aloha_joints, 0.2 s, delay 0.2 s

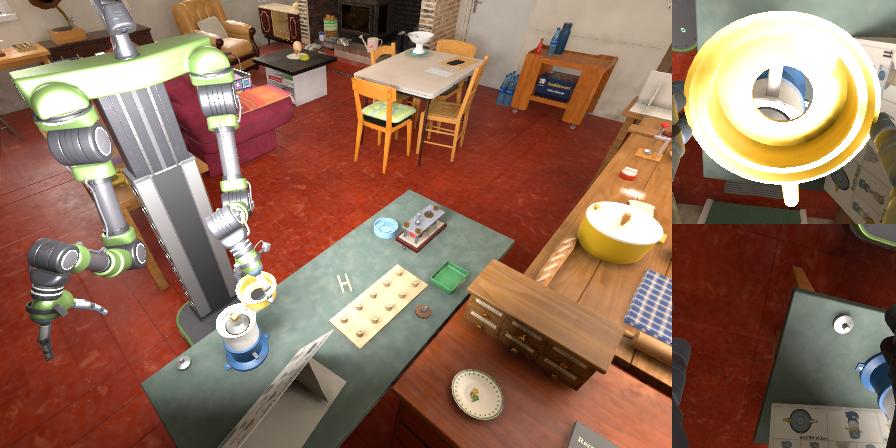R joints 34 9 133 -23 -107 -158, 385 -479 1066, 0 0 -100, -34 94 0, 126, tips 0 -75 145, 12 74 147, -12 74 146. L joints -32 28 97 -23 -92 -150, 585 -46 1039, 0 0 -100, 100 10 0, 117, tips 0 67 146, 12 -67 147, -12 -67 147. Torso joints 666. Base. Camera 1253 -320 1875, -55 51 -66, 70 72 -3
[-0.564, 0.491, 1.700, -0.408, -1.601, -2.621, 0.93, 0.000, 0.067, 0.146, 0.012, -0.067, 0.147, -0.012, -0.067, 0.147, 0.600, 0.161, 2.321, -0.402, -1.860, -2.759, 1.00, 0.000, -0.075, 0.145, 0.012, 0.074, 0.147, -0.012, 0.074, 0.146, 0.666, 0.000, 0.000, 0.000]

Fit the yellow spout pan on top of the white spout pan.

[-0.683, 0.556, 1.529, -0.355, -1.475, -2.647, 0.81, 0.000, 0.057, 0.148, 0.012, -0.060, 0.149, -0.012, -0.060, 0.149, 0.599, 0.161, 2.322, -0.402, -1.862, -2.759, 1.00, 0.000, -0.075, 0.145, 0.012, 0.074, 0.147, -0.012, 0.074, 0.146, 0.666, 0.000, 0.000, 0.000]
